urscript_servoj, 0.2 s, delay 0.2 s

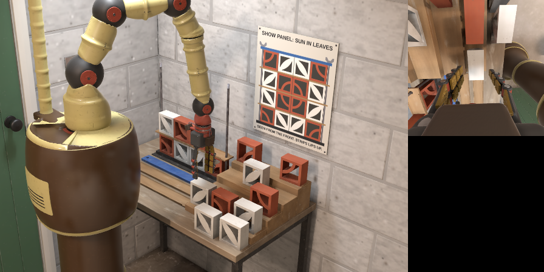R joints 20 26 49 96 1 10 65, 444 -146 182, 0 0 -100, -100 -8 0, 69. Torso joints 410. Base. Camera -917 -1638 1255, 61 67 -41, 74 -67 1
servoj([0.3421, 0.4509, 0.8476, 1.6738, 0.0192, 0.1679, 1.1299])
rq_move(122)
set_torso([0.410])
set_base([0.000, 0.000, 0.0000])

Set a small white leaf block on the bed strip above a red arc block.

servoj([0.3416, 0.4673, 0.8554, 1.6622, -0.0137, 0.1520, 1.1621])
set_base([0.000, 0.000, -0.0002])
